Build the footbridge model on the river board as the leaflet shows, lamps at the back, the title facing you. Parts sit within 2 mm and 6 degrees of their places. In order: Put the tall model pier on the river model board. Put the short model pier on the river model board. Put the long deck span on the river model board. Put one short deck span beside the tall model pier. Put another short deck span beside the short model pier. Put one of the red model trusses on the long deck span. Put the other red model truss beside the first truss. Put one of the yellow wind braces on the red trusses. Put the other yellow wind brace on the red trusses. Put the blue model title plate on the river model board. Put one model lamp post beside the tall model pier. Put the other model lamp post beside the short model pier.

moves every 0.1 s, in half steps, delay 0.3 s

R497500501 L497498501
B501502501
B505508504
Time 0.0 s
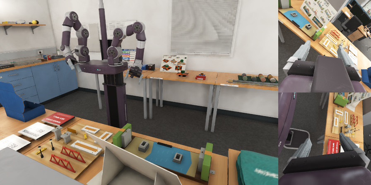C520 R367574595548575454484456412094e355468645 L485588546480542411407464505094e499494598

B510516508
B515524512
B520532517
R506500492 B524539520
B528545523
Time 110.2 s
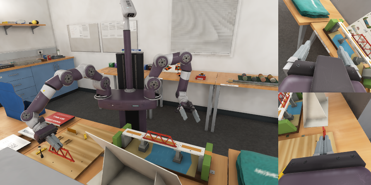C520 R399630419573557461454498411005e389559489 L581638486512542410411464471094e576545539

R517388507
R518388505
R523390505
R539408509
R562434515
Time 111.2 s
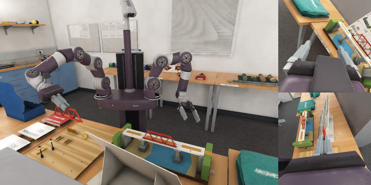C520 R418581423573556462455499411005e406528504 L581638486512542410411464471094e576545539

R604526521
R604528521
R604528521
R604526521
R604526521
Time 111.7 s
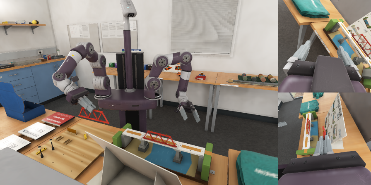C520 R446587428573556462455499411005e419524510 L581638486512542410411464471094e576545539

R602526520
R602526520
R602526520
R604526521
R604526521
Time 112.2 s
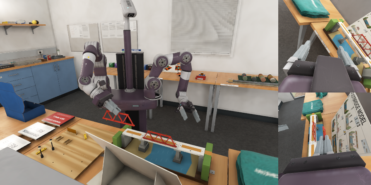C520 R475594433573556462455499411005e429524513 L581638486512542410411464471094e576545539

R602528520
R602528520
R599530520
R592544517
R579562514
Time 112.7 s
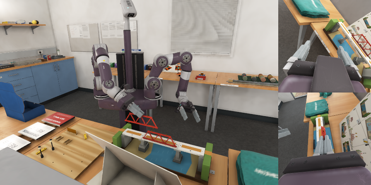C520 R504601438574556462455499411005e441528512 L581638486512542410411464471094e576545539

R558564510
R538554508
R516536506
R503522502
R497512501
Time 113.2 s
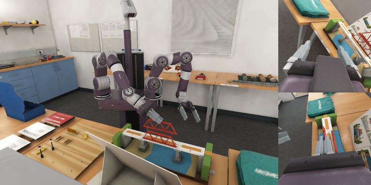C520 R527615442574556463455499411005e453539508 L581638486512542410411464471094e576545539

R497508501
hold
hold
hold
R498504499500502500500
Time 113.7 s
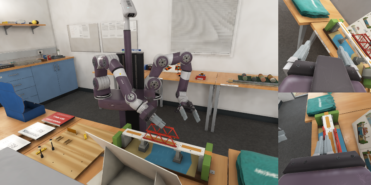C520 R530621443574556462455499411005e455543507 L581638486512542410411464471094e576545539

R497508498
R497508498
R498504499
R499502502
hold
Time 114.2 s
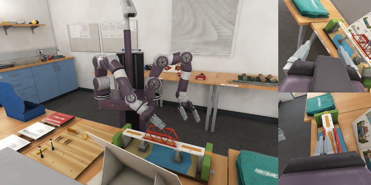C520 R530622442573556462454499411005e456544507 L581638486512542410411464471094e576545539

hold
hold
R497500501502500501500
hold
R497504501
R497506501
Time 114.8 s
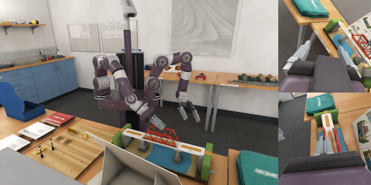C520 R530623442573556462454499411005e456545507 L581638486512542410411464471094e576545539

R497508501
R497510501
R497512501
hold
hold
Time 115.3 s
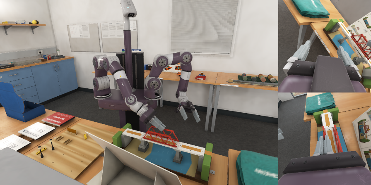C520 R530625442573556462454500411005e456546506 L581638486512542410411464471094e576545539

hold
hold
R497502501
hold
hold
R497502501499500502514
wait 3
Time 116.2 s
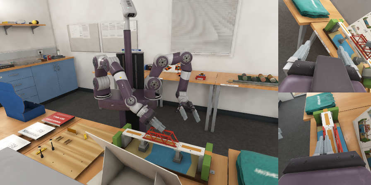C520 R530626442573556462454500411005e456547506 L581638486512542410411464471094e576545539

hold
hold
R497480501
R492462502500500500503
R466456501502500501500
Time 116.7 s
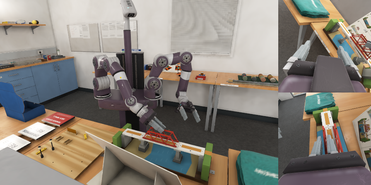C520 R529626442573557462454499411019e456547506 L581638486512542410411464471094e576545539

R435464505502500501540
R410478505502500501500
R396496505503500502520
R394508504502500504500
R394512504502500504500
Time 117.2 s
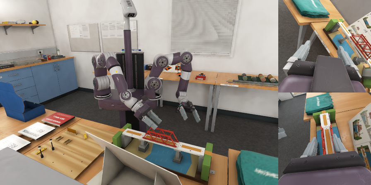C520 R520618443573557462454499411062e451540509 L581638486512542410411464471094e576545539

R391514505502500504500
R390516506502500504500
R391514505502500504500
R391514505
R391514505502500504500
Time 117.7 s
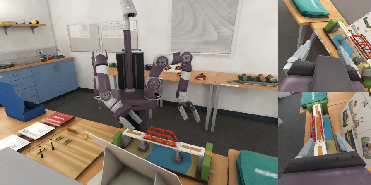C520 R491620444571560463454499411072e438535511 L581638486512542410411464471094e576545539

R391516505502502504500
R392514503502502504500
R391516505502500504500
R391516505502500504500
R390514504502502504500
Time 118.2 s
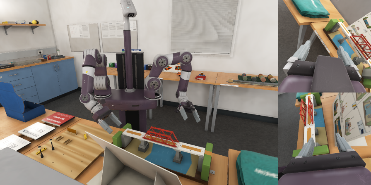C520 R462624445569562463453499412072e426534510 L581638486512542410411464471094e576545539

R391514505502502504500
R392514503502500504500
R390514504502500504500
R390514504502500504500
R391514505502502504500
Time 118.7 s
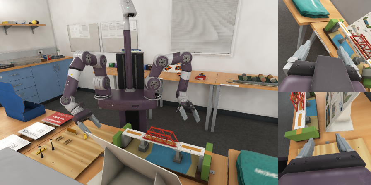C520 R433627447567564464453499412072e412536508 L581638486512542410411464472094e576545539

R392514503501502506500
R392514503
R391514505502500504500
R391514505502500504500
R392514503502502504500
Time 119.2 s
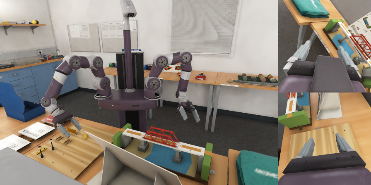C520 R404631448565567464453499412072e397542506 L581638486512542410411464471094e576545539

R390514504502502504500
R390514504501502506500
R394522504
R399532505502500504500
R408548504502500504500
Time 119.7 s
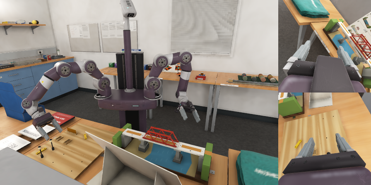C520 R374635449563569465452500412072e381552505 L581638486512542410411464471094e576545539

R424558502
R452554500
R476542501
R493522500
R500506500499502502500
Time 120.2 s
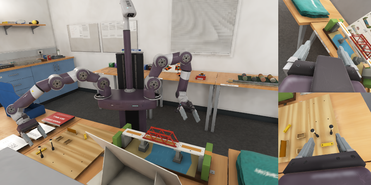C520 R351646450562571467453500412072e366572504 L581638486512542410411464471094e576545539

R502500501
hold
hold
hold
R503498499
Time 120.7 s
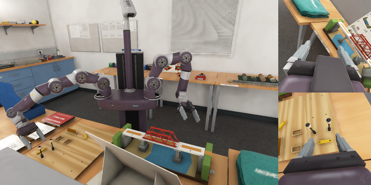C520 R349650450561571466452499412072e365578504 L581638486512542410411464471094e576545539

hold
hold
R502498501
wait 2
R507508500
R516520498
R518532498
